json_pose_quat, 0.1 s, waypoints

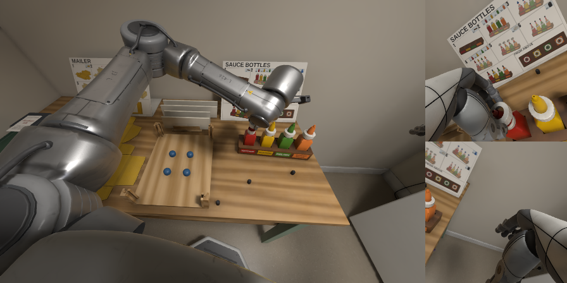R 538 -440 247, 0 0 -100, 100 0 0, 104, tips 9 -10 133, 25 112 135, 6 113 135, -11 113 131. L 592 9 159, 0 0 -100, -90 -44 0, 34, tips 14 -24 134, 26 -75 135, 7 -74 135, -11 -47 60. Base. Camera 129 23 533, 62 22 -75, 33 -94 0
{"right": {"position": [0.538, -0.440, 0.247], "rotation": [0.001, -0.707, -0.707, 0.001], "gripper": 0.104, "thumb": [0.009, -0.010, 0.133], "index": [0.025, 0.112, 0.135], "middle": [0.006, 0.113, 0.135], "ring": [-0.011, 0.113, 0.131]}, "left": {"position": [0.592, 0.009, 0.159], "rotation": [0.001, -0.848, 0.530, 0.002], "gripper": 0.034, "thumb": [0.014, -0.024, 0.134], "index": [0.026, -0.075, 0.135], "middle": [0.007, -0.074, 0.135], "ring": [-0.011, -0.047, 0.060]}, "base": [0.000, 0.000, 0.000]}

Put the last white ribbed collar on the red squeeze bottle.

{"right": {"position": [0.538, -0.439, 0.247], "rotation": [0.000, -0.707, -0.707, 0.001], "middle": [0.007, 0.113, 0.135]}, "left": {"position": [0.593, 0.010, 0.156], "rotation": [0.001, -0.848, 0.530, 0.001], "gripper": 0.019, "thumb": [0.016, -0.042, 0.130], "index": [0.025, -0.065, 0.133], "middle": [0.007, -0.067, 0.132], "ring": [-0.011, -0.046, 0.060]}, "base": [0.000, -0.001, 0.000]}
